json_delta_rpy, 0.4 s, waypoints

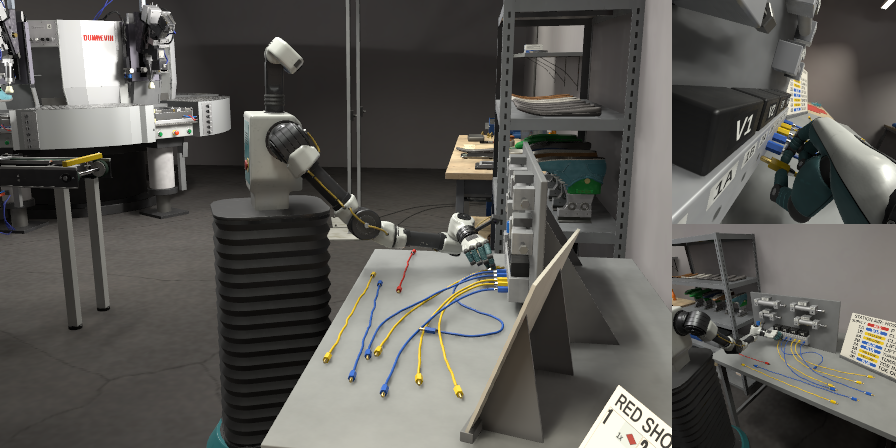R 551 -476 57, 20 -61 -76, -35 -77 53, 2, tips 18 33 107, 18 55 110, 7 45 63, -11 44 55, -22 42 51. Base. Camera -308 -2281 651, 21 95 -22, 98 -22 -1

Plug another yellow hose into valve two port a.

{"arm": {"position": {"x": 6.1, "y": -2.5, "z": -0.5}, "rotation": {"roll": 0.1, "pitch": 0.0, "yaw": 0.1}, "grip": 0.00, "thumb": {"thumb_x": -0.6, "thumb_y": 9.1, "thumb_z": -5.1}, "index": {"index_x": 2.9, "index_y": -14.0, "index_z": -9.0}, "middle": {"middle_x": 0.0, "middle_y": 0.0, "middle_z": 0.1}, "ring": {"ring_x": -0.2, "ring_y": 0.2, "ring_z": -0.5}, "little": {"little_x": 0.6, "little_y": -0.1, "little_z": 0.4}}}
